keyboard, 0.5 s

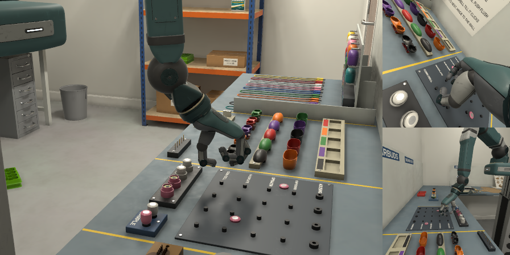R 68 384 880, 0 100 4, 100 0 10, 14, tips 17 26 106, 17 67 108, 6 44 74. Camera 1227, 0 32 95, 100 -1 0

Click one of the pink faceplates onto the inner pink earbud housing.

> d103 f8 s16 i3 e8 x1
